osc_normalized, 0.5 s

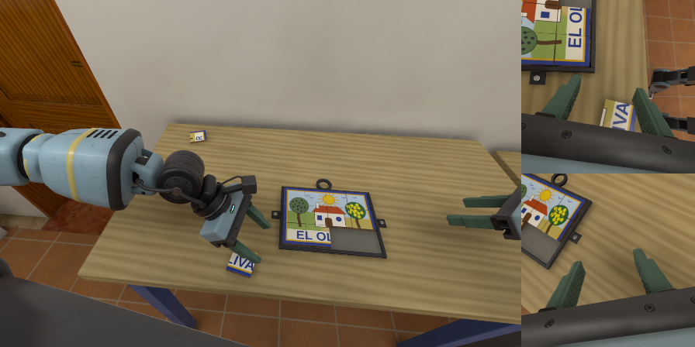R 539 -323 106, 41 51 -76, 77 -64 -1, 64. L 396 78 65, -1 -63 -77, -100 4 -2, 68. Base. Head 14 47. Camera 168 19 519, 66 16 -73, 24 -97 0

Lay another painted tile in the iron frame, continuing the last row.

[0.000, 0.000, 0.000, 0.000, 0.000, 0.000, -0.16, -0.141, 0.222, -0.073, -0.007, 0.009, -0.041, -0.23, 0.000, 0.000, 0.000, 0.000, 0.000]
